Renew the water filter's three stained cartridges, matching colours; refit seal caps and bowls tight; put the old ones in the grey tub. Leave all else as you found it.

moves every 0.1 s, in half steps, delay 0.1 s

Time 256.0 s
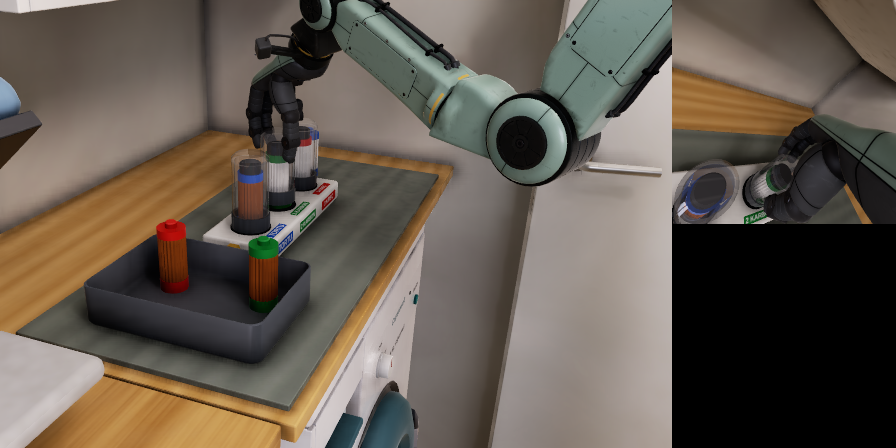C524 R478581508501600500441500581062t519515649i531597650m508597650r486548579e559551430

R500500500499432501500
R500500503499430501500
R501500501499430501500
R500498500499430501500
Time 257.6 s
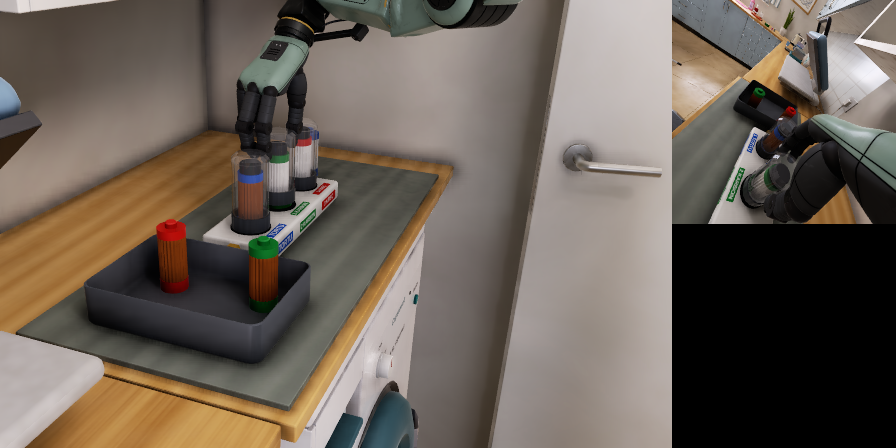C524 R478581508499600500451499413062t519515649i531597650m508597650r486548580e540513469

hold
hold
Rt500502500i500497500m500497500
Rt500505500i500495500m500495500
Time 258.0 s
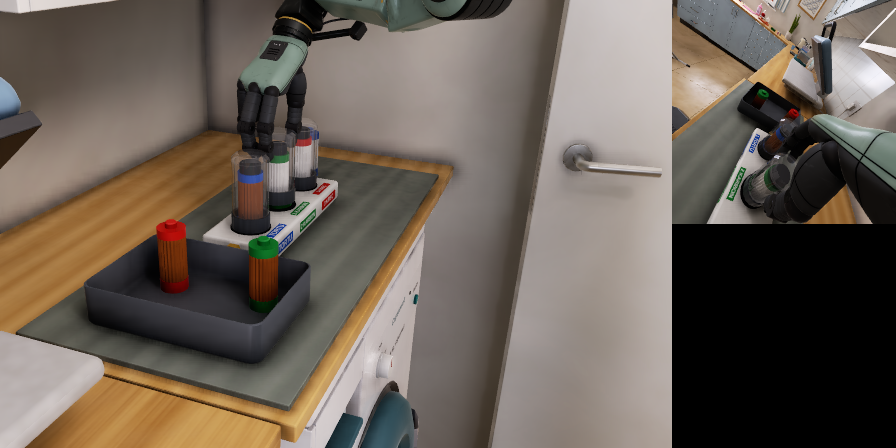C524 R478581508500600500452500413062t519515649i531597650m508597650r486548580e540513469

Ri500495500m500495500
Rt500505500i500495500m500495500
Rt500501500i500499500m500499500
Rt500507499i500497499m500498499r500500499
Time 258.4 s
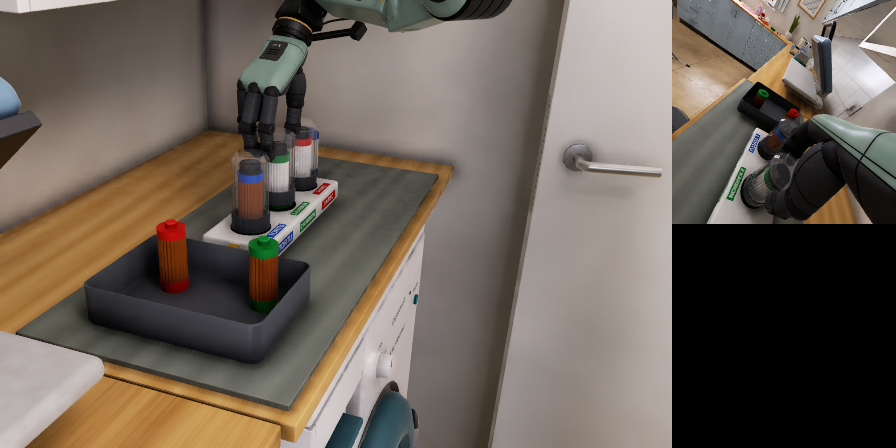C524 R478581508500600500451500413052t519519649i531591650m508590650r486548580e540514469

Rt501515497i499493499m500494498r500500496
Rt502523495i499490498m500490497
R499498499500504500500t502521496m500492498r500500496
R499500499500518500500i499488498m500490498r500500497
R499500499500534500500t502518497i499490499m500492498r500500497
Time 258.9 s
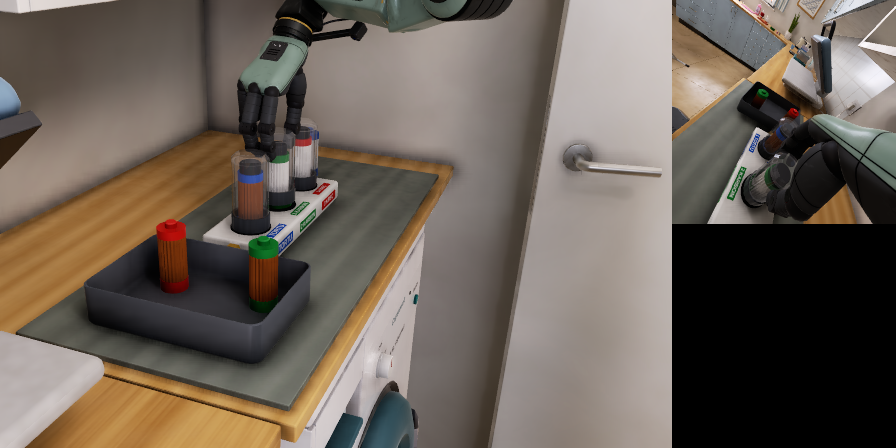C524 R478581508500600500450500413048t519522648i531590650m508589649r486548576e540514469

R500500497500548500500t501516498i499491499m500493499r500501497
R500500497500556500500t501514498i499493499m500494499r500501497
R500500500500560500500t502512498i499495499m500496499r500501497
R500500500500568500500t503509499i499497499m500498499r500501497
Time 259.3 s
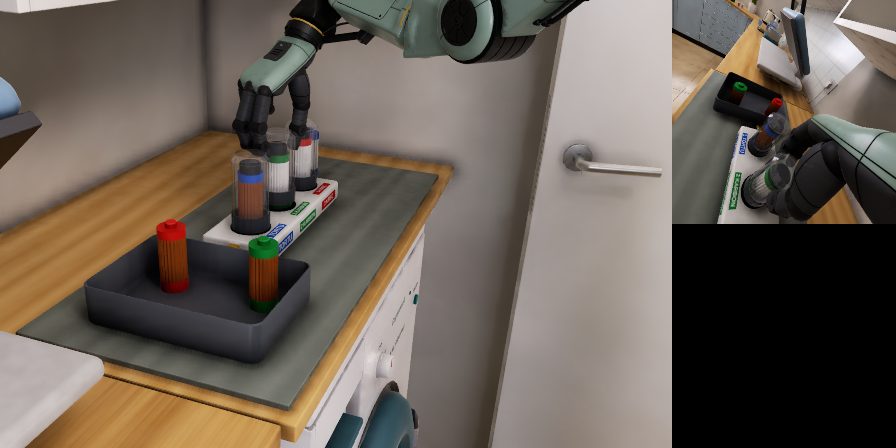C524 R478581508500600500425500434049t518521649i531589650m508588650r486549571e547527462

R499500499500574500500t502506500i499497500m500499500r500501498
R500500497501578501500r500502499
R500500497501578501500t502510499i499496500m500497500r500501500
R500500497500578500500m500497499r500501500
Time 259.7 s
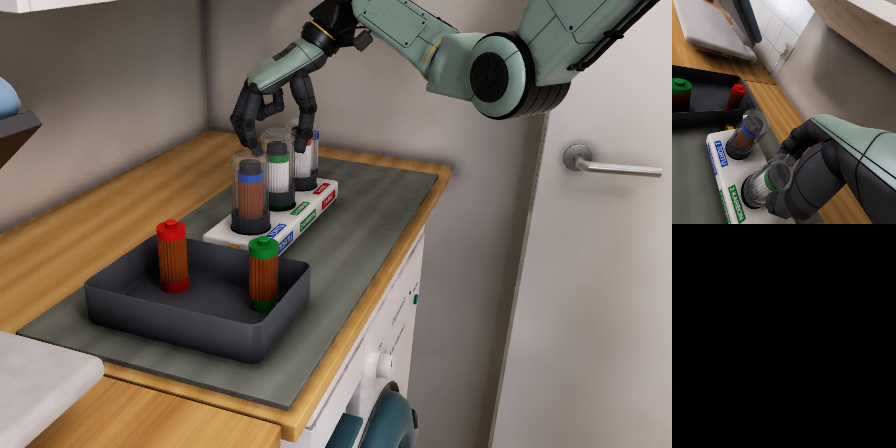C524 R478581508500600499401500483050t518520649i531589650m508589650r486551568e556541450

R499500499501576499500t503508499i500497499r500500499
R497500497503572500500t503506499m500498499r500500499
R497500497503570500500i500498500r500500501
R497500497500568500500t504509499i500497500
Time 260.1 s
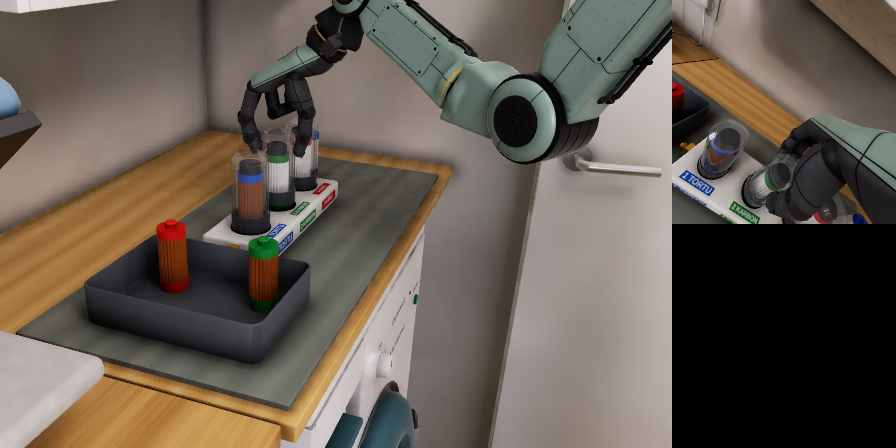C524 R478581508500600500408500539050t518520649i531589650m508589649r486551568e560549438

R497500497500568500500t504513498i499495499m500496499
R497500497501568499500t504514498i499494499m500495499
R496498499501566499500r500500499
R494498497501568499500t504512499
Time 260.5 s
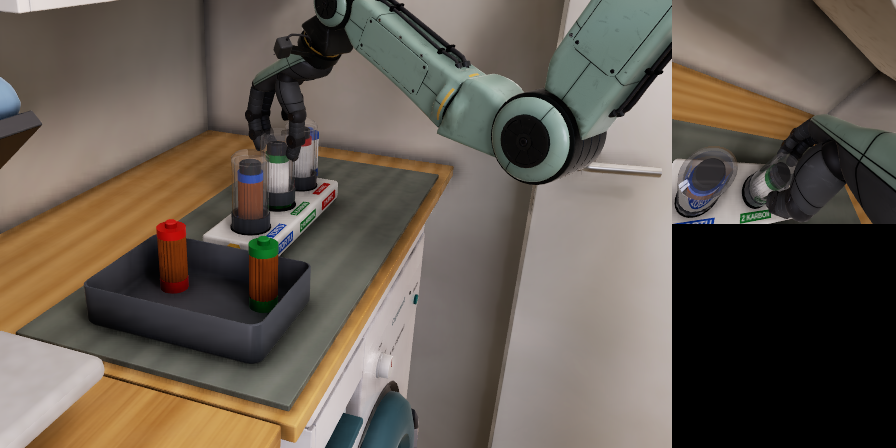C524 R479582508499600499439500580049t518521648i531589650m508589649r486551569e559551430

R494498497501570499500
R496498499501572499500r500500499
R494498500500574497500t504511499i499495499
R493498498500576497500t504509499m500496499
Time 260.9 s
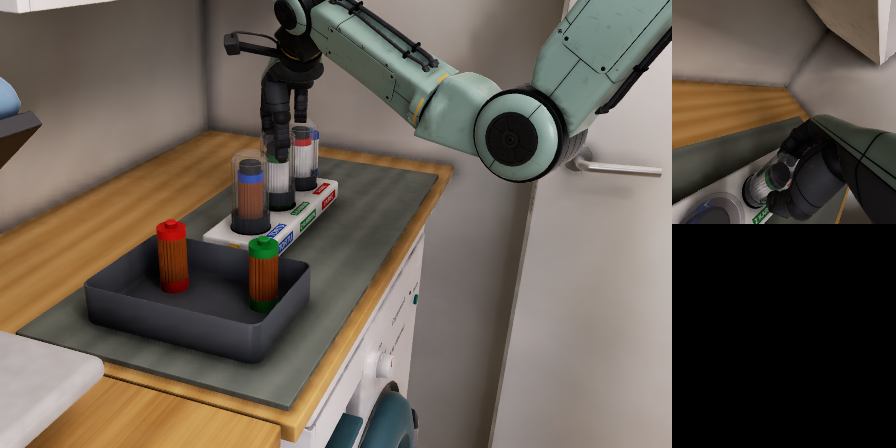C524 R479582508499600500488500599049t519521649i531589650m508589650r486551568e553549429

R493498498500580497500t504508499i500496499
R494498500501576499500
R494498500501560499500t504510499i500495499
R494498500499540499500t504511499i499494500m500494499
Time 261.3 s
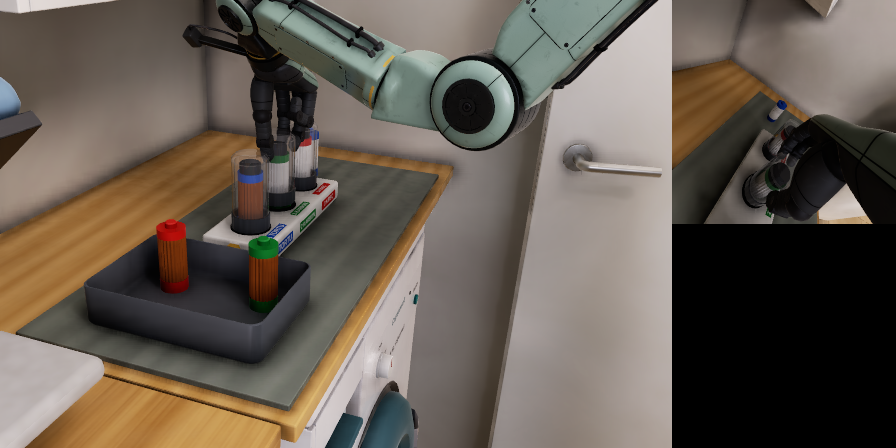C524 R479582508499600501550500587049t519521649i531590650m508589650r486551568e538539434

R496498501499518499500t504513498i499493499
R496498501t504511498
Rt504510499
R496498501500500500500t504509499i499494499m500495499
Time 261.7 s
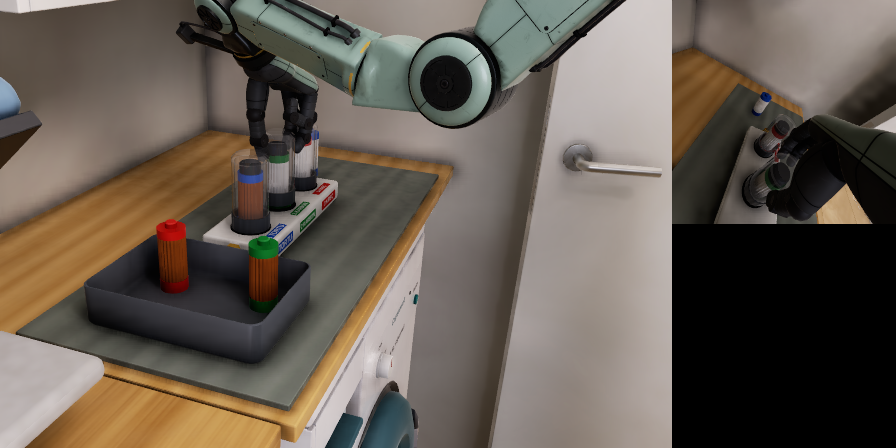C524 R479582508500600500560500580049t519522649i531590650m508589650r486551568e535537435

hold
R500500500
hold
R497500500
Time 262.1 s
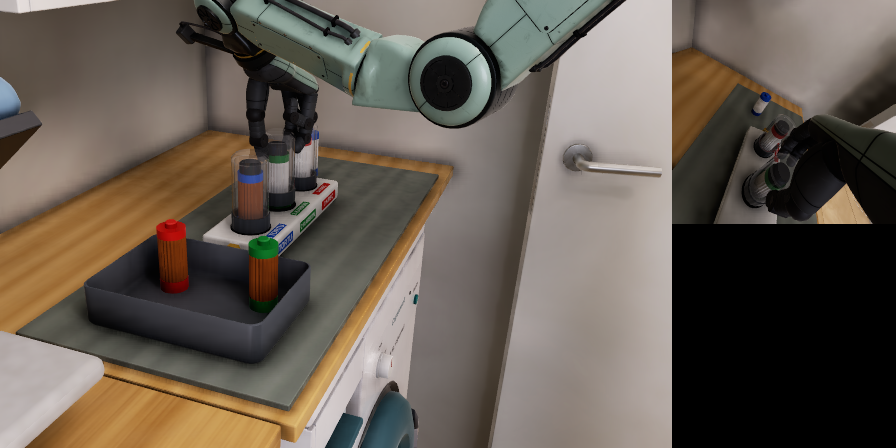C524 R479582508500600500560500580049t520521649i530590650m508589650r486551568e536537435

hold
R500500500
hold
Rt501510499
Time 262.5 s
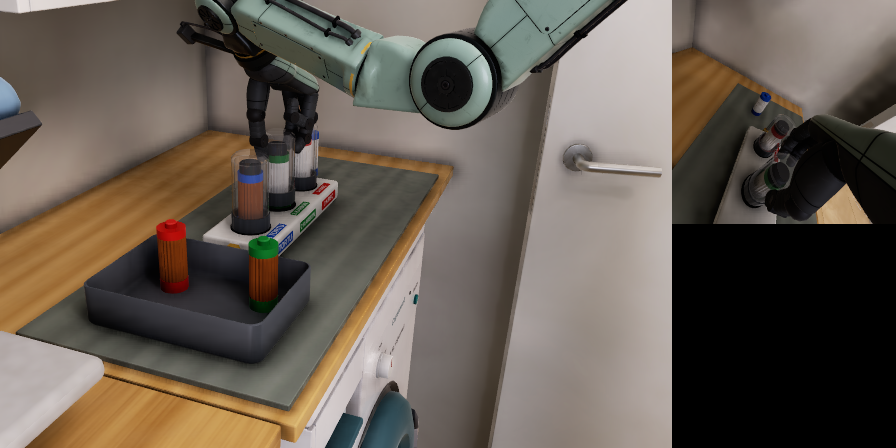C524 R479582508500600500560500580049t521521649i530590650m508589650r486551568e536538435

hold
Rt500508499i500495499m500496499
R496500501t500503500i500498500m500498500
R493500501500498500500t501500500i500501500m500501500
R493498501500494500500t501499500
R496500501500490500500i500501500m500501500
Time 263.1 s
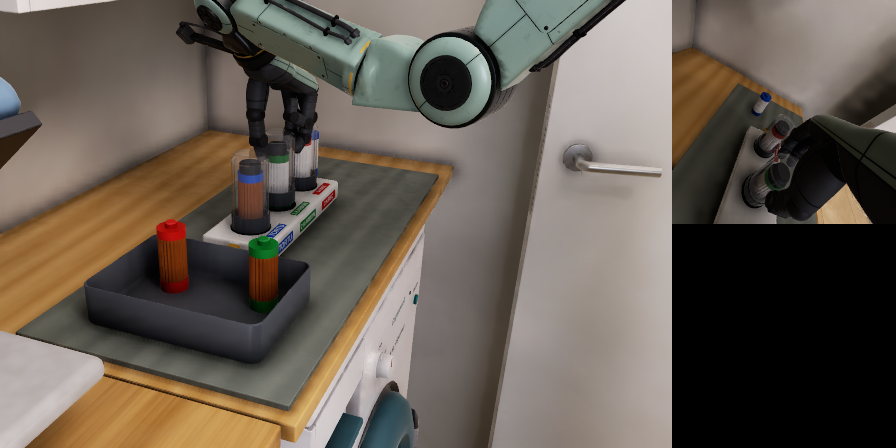C524 R478582508500600500559500581051t520520649i530591650m507590650r486551568e535537435

R497500500500480500500t500499500i500501500
R500500500500468500500t500498500i500502500m500502500
R500500500500448500500t500495500i500505500m501506500r500499502
R501500499500430500500i500504500m501506499r500499506
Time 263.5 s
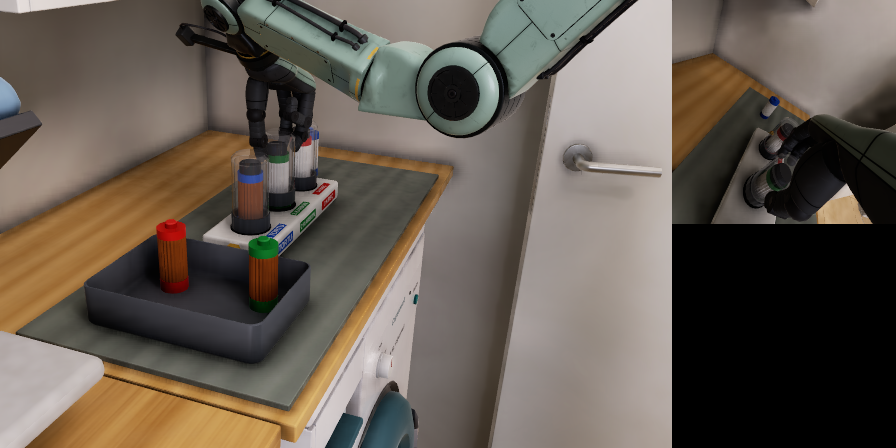C524 R478581508500600500542500591055t520519649i530593650m507593650r486551568e541542432

R503500500501424501500t499498500m501503500r500497508
R503500500500424503500r500498508
R501500501499426501500r500499506
R500500500500428500500
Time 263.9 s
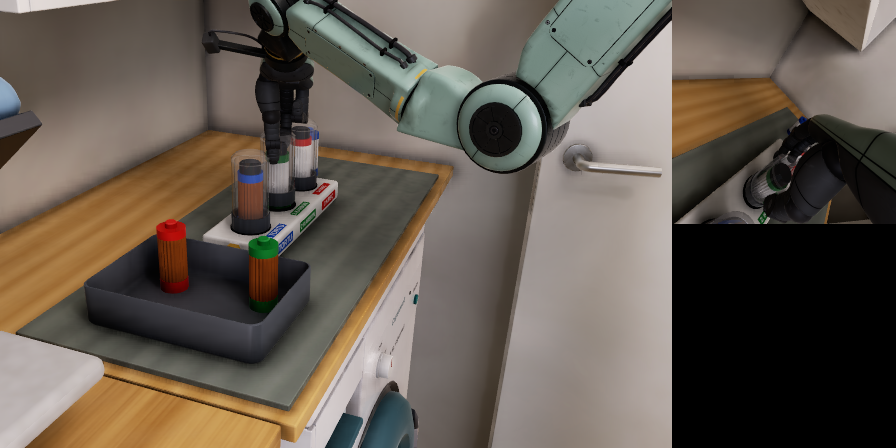C524 R478581508500600500494500600062t520515649i530596650m508597650r486548576e551548429

R500502500501430501500
R500502500500432503500
R501500501499432501500
R501500501499432501500
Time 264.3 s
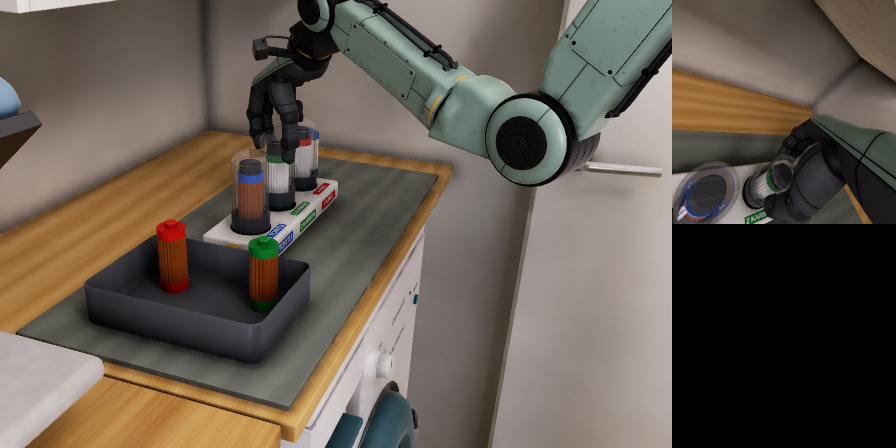C524 R478582508501600501443500582062t520515649i530596650m508597650r486548579e559551430

R501500501499432501500
R501500501499432501500
R501500501499430501500
R500500500499428501500
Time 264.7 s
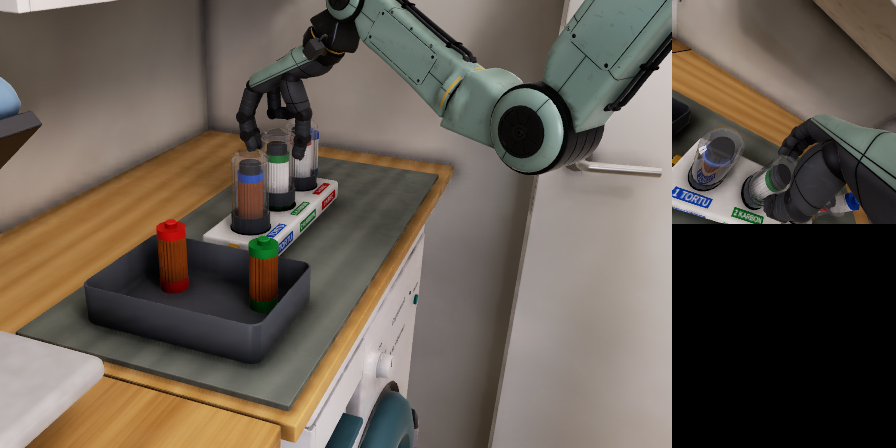C524 R478582508500600501410500543062t520515649i530596650m508597650r486548579e560550436

R500500500497426500500
R501500501497424500500
R501500501497424500500
R500498500499424499500
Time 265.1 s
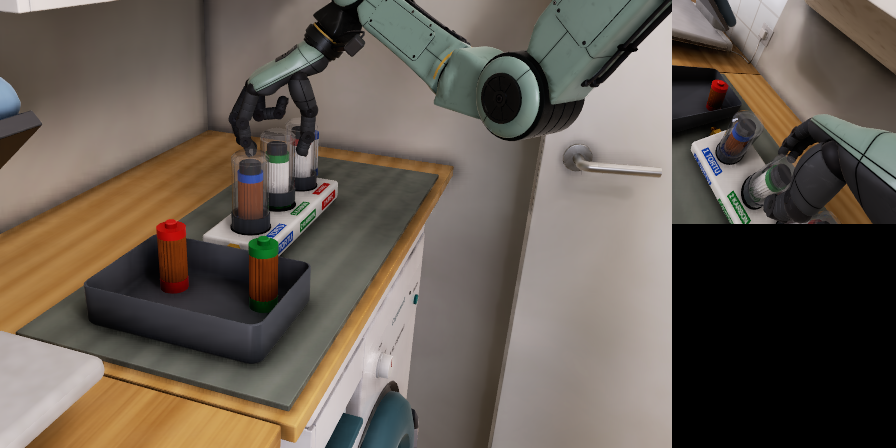C524 R478582508500600501401500489062t520515649i530596650m508597650r486548579e557542448

R500498500499426499500
R500498500497432500500
R501498499497440500500
R500498500500444500500
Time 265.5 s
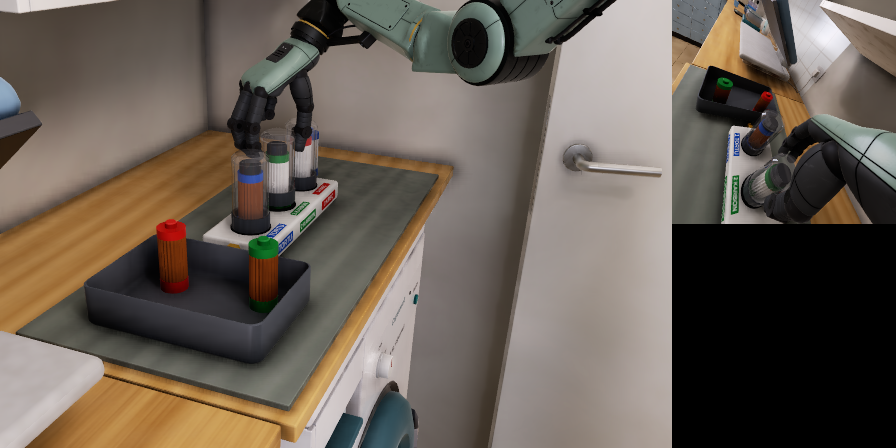C524 R478582508500600500425500434062t520515649i530596650m508597650r486548579e546525463

R500498500500452500500
R500498500499464499500
R500498500499480499500
hold
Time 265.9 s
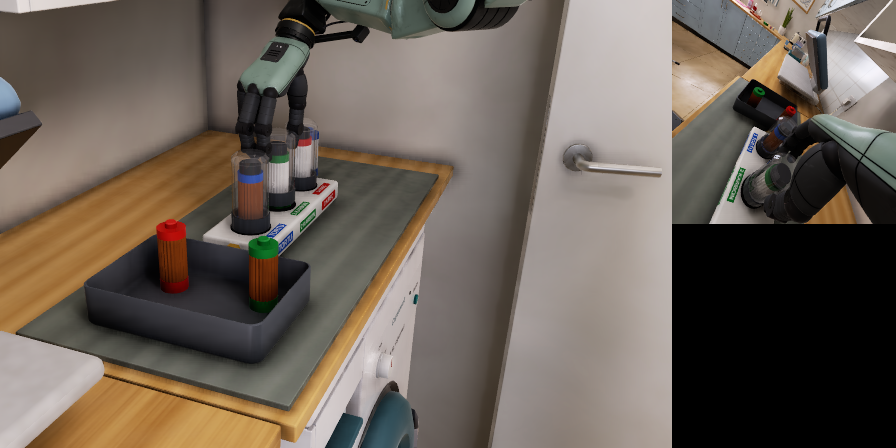C524 R478582508500600500449499414062t520515649i530596650m508597650r486548579e540515469

hold
hold
Rt500504500i500497500m500496500
Rt500505500i500495500m500495500
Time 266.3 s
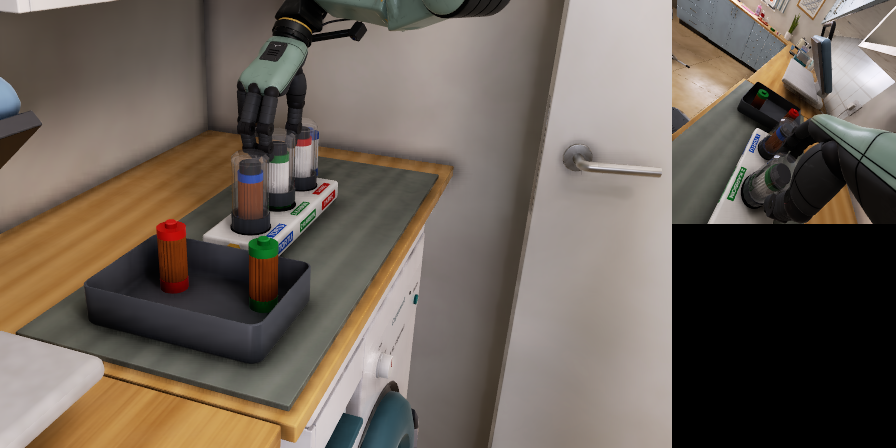C524 R478582508500600499451499413062t520515649i530596650m508597650r486548579e539513470

Rt500505500i500495500m500494500
Rt500504500i500496500m500496500
Rt500503500i500499500m500499500
Rt500511498i500496499m500496498r500500498
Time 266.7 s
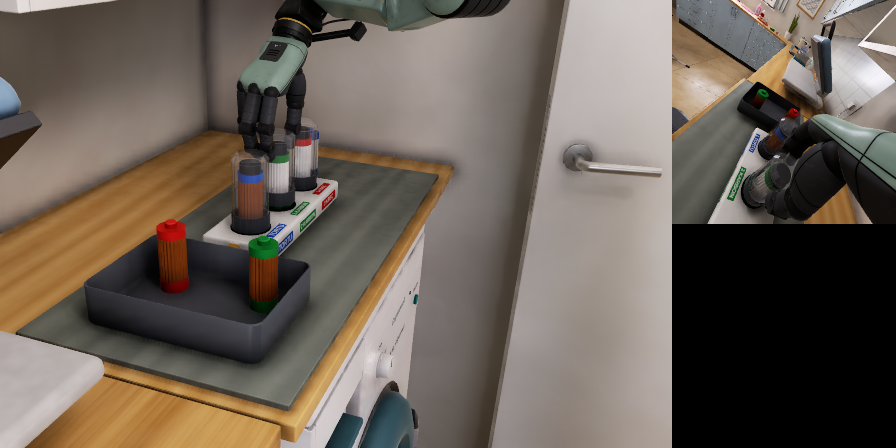C524 R478582508500600499451499413052t520520649i530591650m508591650r486548579e539513470

Rt501519497i499492499m499493498r500500496
Rt501522496i499490499m499491498
R499500499500508500500t502523496i499488499m500490498r500500497
R499500499500522500500t501521496i499489498r500500497
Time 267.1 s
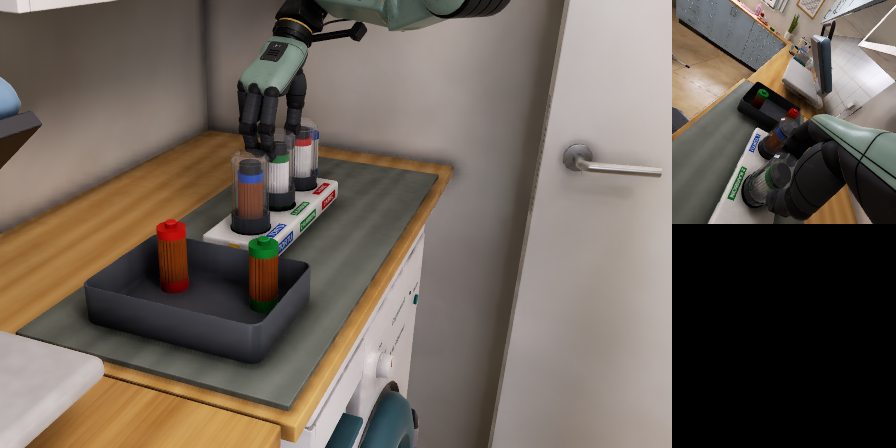C524 R478582508500600499450499413048t520522649i530590650m508589649r486548575e539513470

R499502499503538500500t501517497i499492498m500493498r500501497
R499502499501550501500t501513498i499494499m500495499r500501497
R500500497500554500500t501510499i499496500m500497500r500501497
R500500500500560500500t501508499i500497500m500498500r500501497
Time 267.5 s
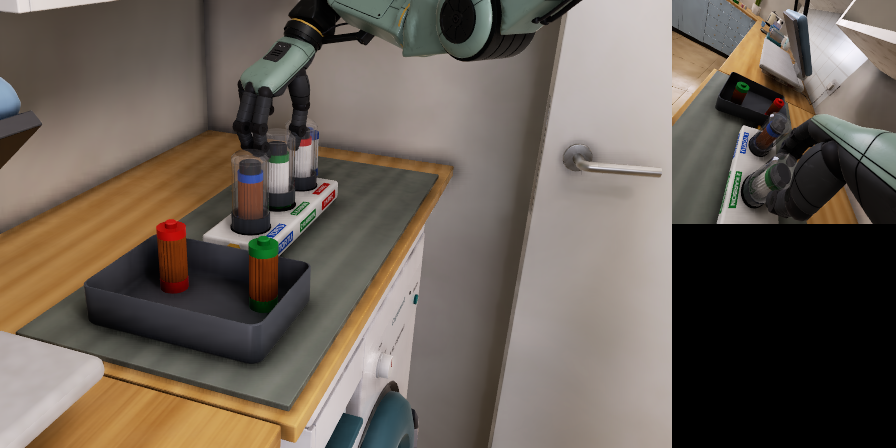C524 R478582508500600500423500436049t518521649i531589650m508589650r486550571e548528462

R499502499500568500500t502508499r500501497
R499502499500574500500t502506499i500498499m500498499r500501499
R499502499500578500500t502506500i499499500m500499500r500500501
R500502497501580501500r500500502
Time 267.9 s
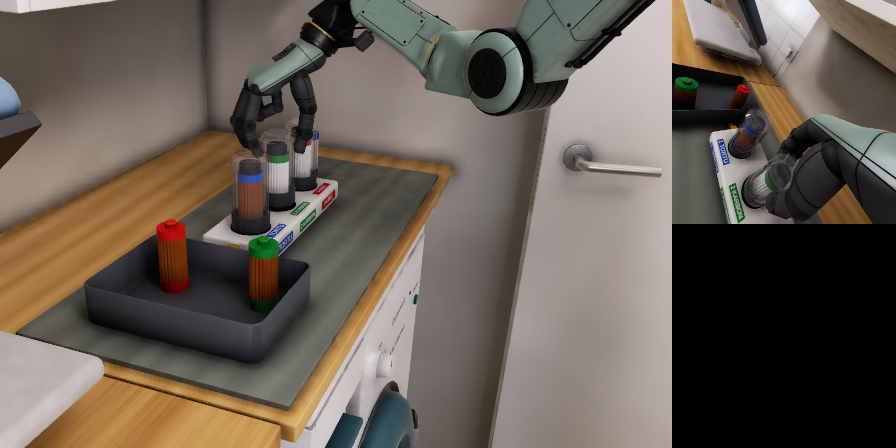C524 R478582508500600499402500478050t519520649i531589650m508589650r486551569e554538453

R500500497501578501500t503511499i499497500m500498500
R499502499500574500500t503512498i500496499m500496499r500500499
R497502497501572499500t503510499m500496499r500501498
R497500497501570499500t503508499i500497499m500497499
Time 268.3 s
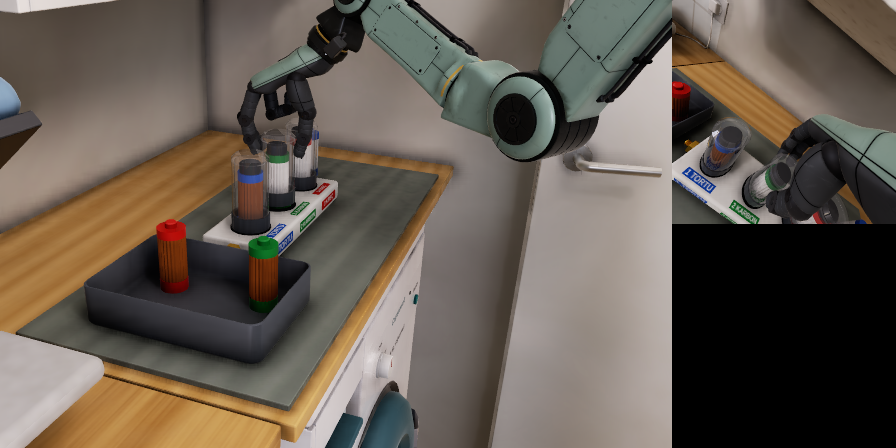C524 R478582508500600499406500535049t519521649i531589650m508589650r486551570e560548440

R497500497501568499500m500498499
R497500497501566499500
R496500499503568500500t504511499i499496500m500496499
R496500499501568499500t504513498i499494499m500494499
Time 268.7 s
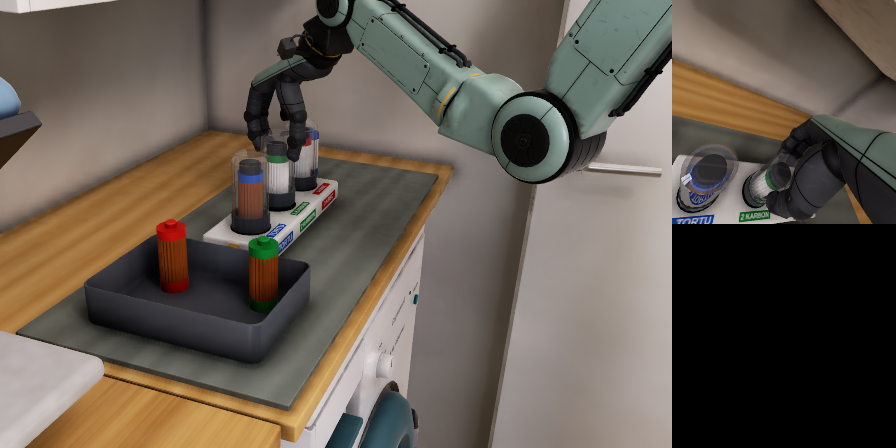C524 R479582508500600499436500577050t518521649i531590650m508589650r486551568e560551431

R496500499501568499500t504514498r500500499
R496500499501570499500t504512498
R496500499501572499500t504511499i500495500m500496499
R494500500500574497500t504510499
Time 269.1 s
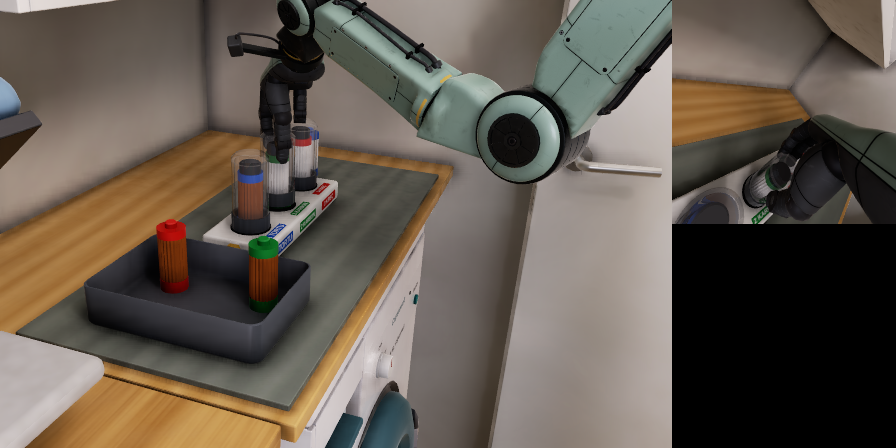C524 R479582508499600500483500599049t519521649i530589650m508589650r486551568e555550429

R494500500500578497500
R494500500500582497500t504509499i499496499
R494500500501574499500t505507499i499497499m500497499
R494500500501556499500t504507499r500500501
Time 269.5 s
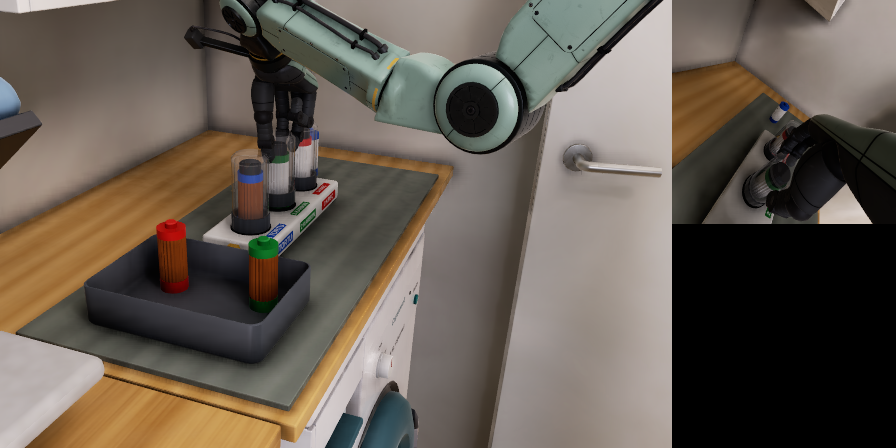C524 R479582508499600500541500591049t519521649i530590650m508590650r486551567e542543432

R496500501499536499500t505508499i500496499
Rt505512499i500493500m500494499
Rt505517497i499491499m499491498
R496498501i499491499r500500499
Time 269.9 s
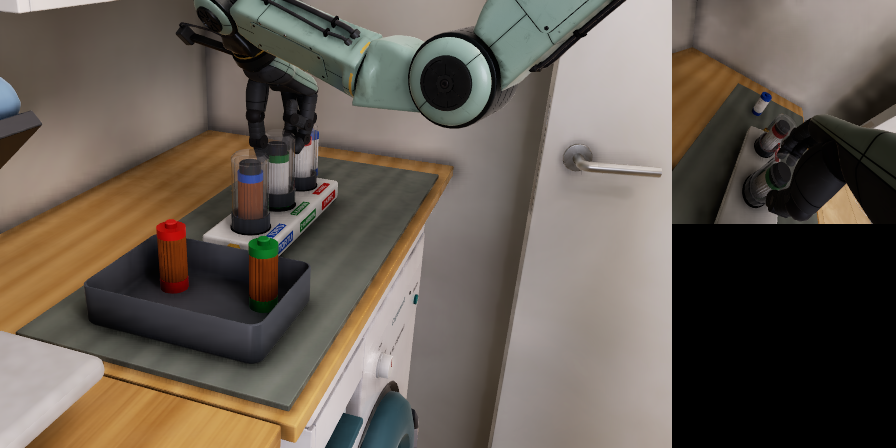C524 R479582508500600500560500580049t519522649i531590650m508590650r486551568e535537435

Rt504515498i499492499m500493499
R499500501500500500500t503513498i499493499m500494499
hold
hold
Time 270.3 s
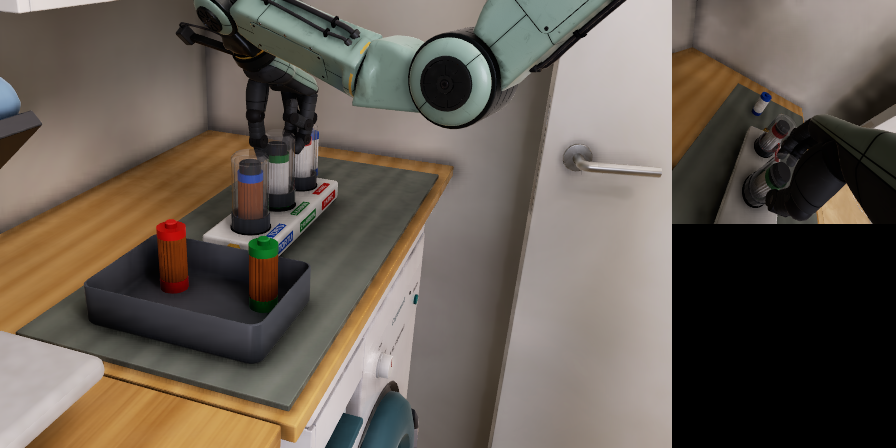C524 R479582508500600500560500580049t520522649i530590650m507589650r486551567e535537435

hold
R500500500
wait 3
R496500501t501510499i500494499m500495499
R496500501500496500500t500503500i500498500m500498500
R496500501500492500500t501500500i500501500m500501500
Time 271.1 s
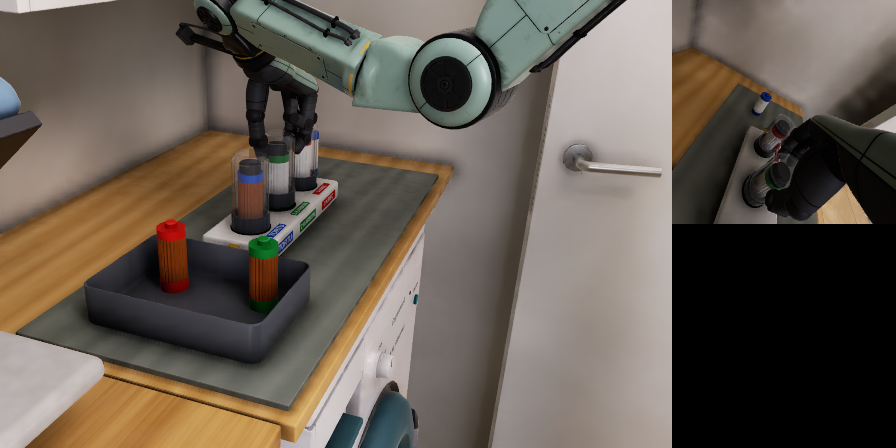C524 R479582508500600500560500580049t520522649i530590650m507589650r486551567e536537435

R496500501500488500500t501500500
R496500501500478500500t501500500i500501500m500501500
R499500501500466500500t500499500i500501500m500501500
R500500500499446501500t500497500i500503500m500502500
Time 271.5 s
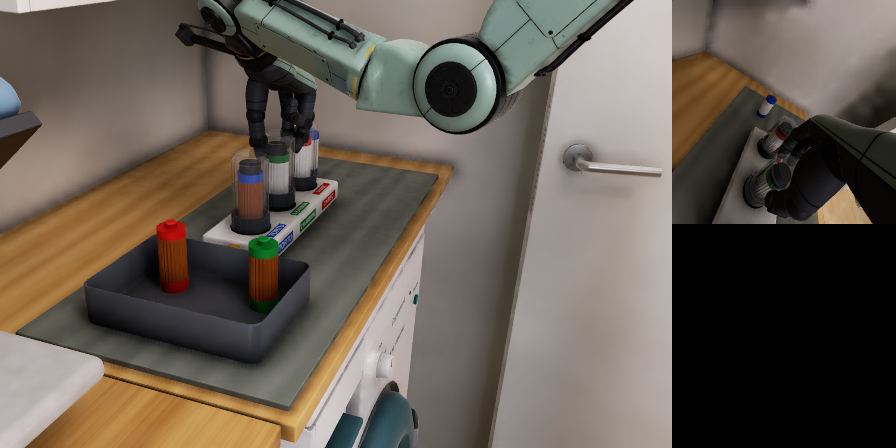C524 R478582508500600500548499587052t521520649i530592650m507592650r486551567e539541433

R501502499499428501500t500494500i500505500m501506500r500499503
R503500500500422500500t499496500m501506499r500499506
R503500500501424501500m501503500r500499506
R501500501501428501500r500499507
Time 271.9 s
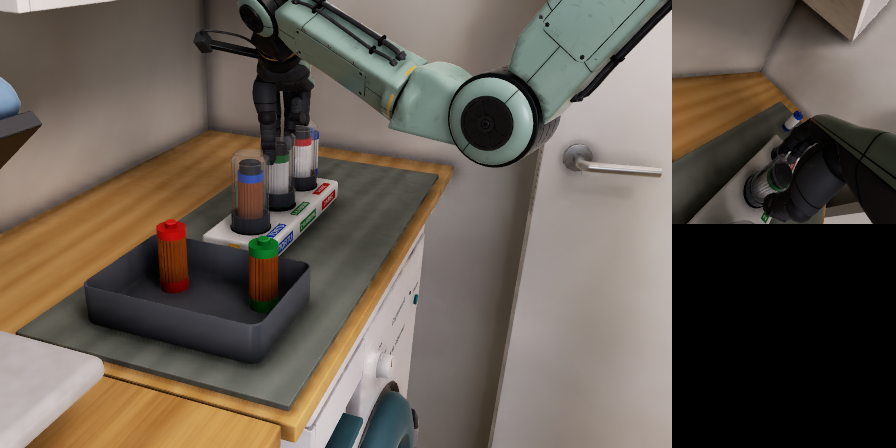C524 R478582508501600500498500600062t520515649i530596650m508598650r486550572e551549429

R500502500500430500500m500499500r500499506
R500502500499430501500i501500500r500499505
R501502499499432501500
R501500501500432503500
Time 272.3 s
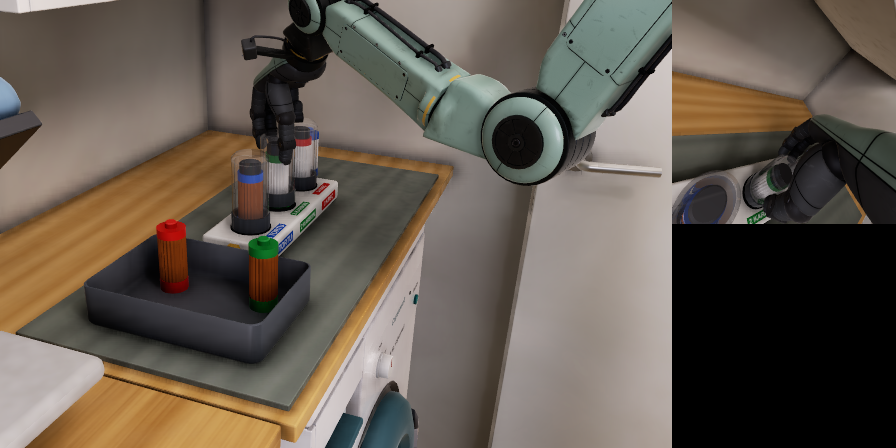C524 R478582508501600500452500588063t520515649i530597650m508597650r486549579e557551429

R501500501499432501500
R500500500499432501500
R500500500499430501500
R500500500497430500500
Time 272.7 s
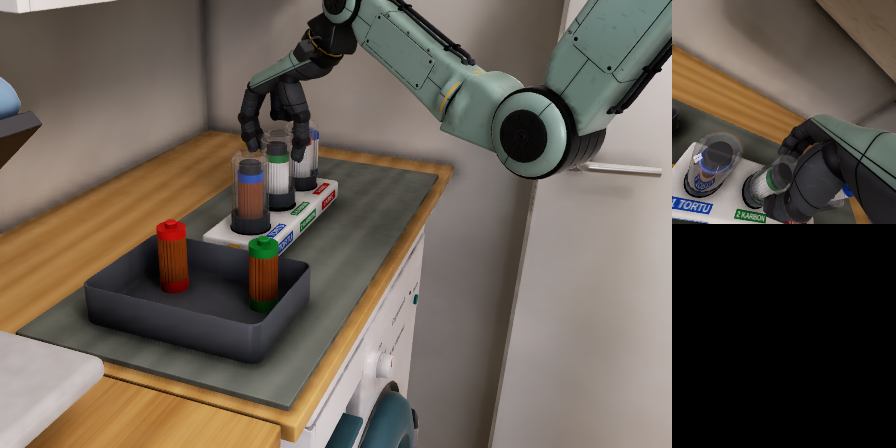C524 R478582508500600501415500552062t520515649i531597650m508597650r486549580e560550434

R501500501497430500500
R501500501497426500500
R500500500497424500500
R500500500497424500500
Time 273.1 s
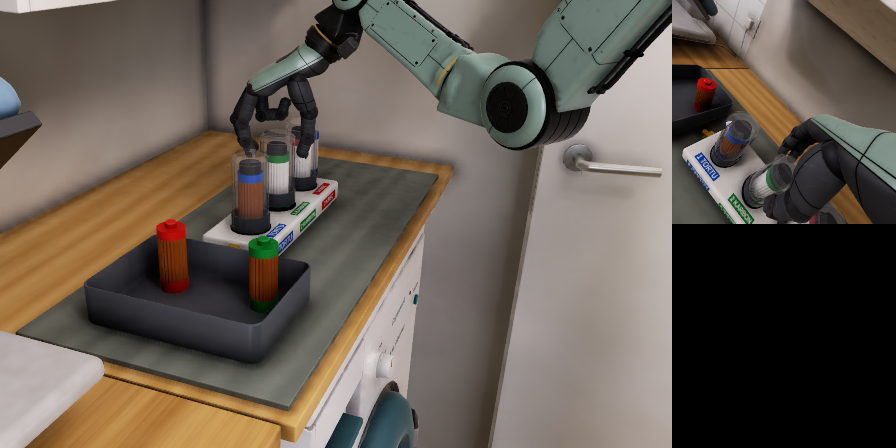C524 R478582508500600501400500500062t520515649i531597650m508597650r486549580e558544445

R500500500497424500500
R500498500497428500500
R500496500499434499500
R500498500499440499500
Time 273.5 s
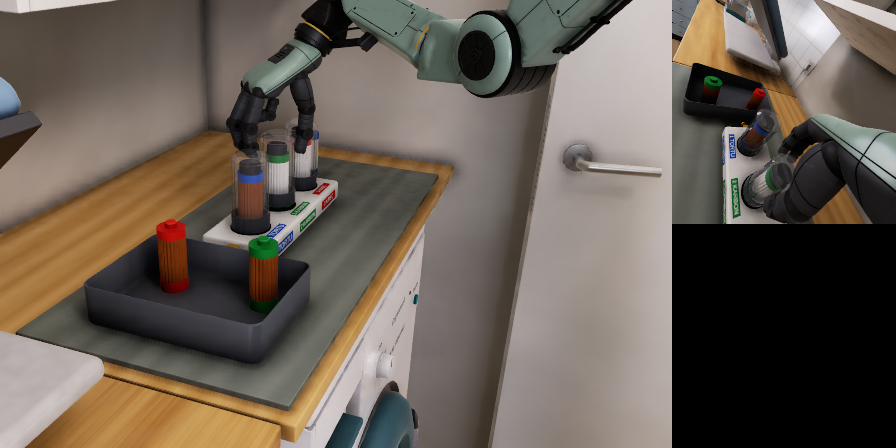C524 R478582508500600500416500446062t520515649i531597650m508597650r486549580e550532458

R500498500500446500500
R500498500500454500500
R501498499499466499500
R500498500499482499500
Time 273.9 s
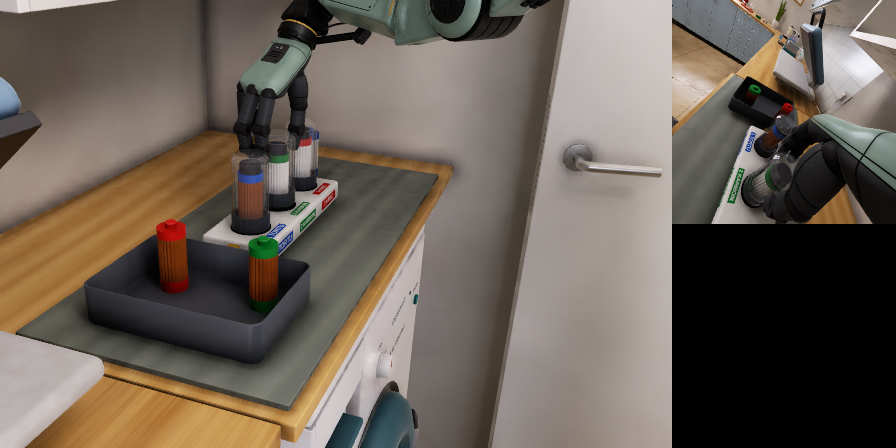C524 R478582508500600500445500417062t520515649i531597650m508597650r486549580e542517468

hold
hold
Rt500501500i500499500
Rt500504500i500496500m500496500
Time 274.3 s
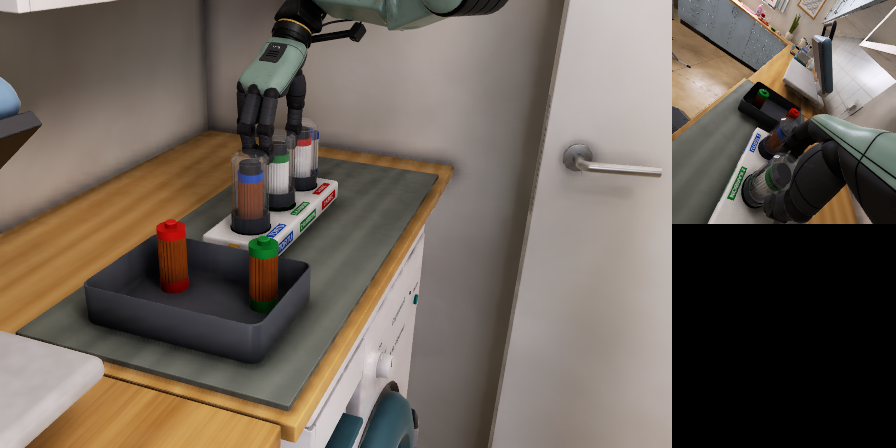C524 R478582508500600499452500412062t520515649i531597650m508597650r486549580e539512470

Rt500505500i500495500m500495500
Rt500505500i500495500m500495500
Rt500504500i500496500m500496500
Rt500501500i500499500m500499500
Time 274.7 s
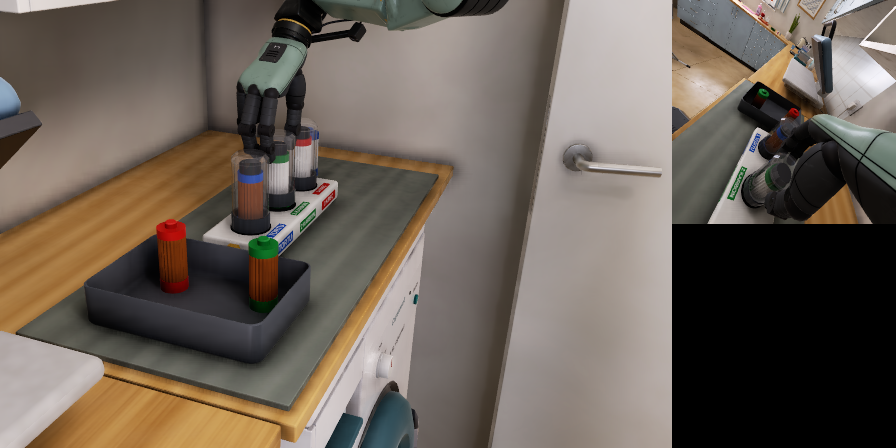C524 R478582508500600500451500413053t520519649i531591650m508591650r486549580e539512470

Rt500510498i499495499m500497499r500500498
Rt501519497i499491498m500493498r500500496
Rt501522496i499489498m500491498
R499500499501512501500t501520496m500493498r500500497
R500500497501526501500i499488498m500491498r500500497
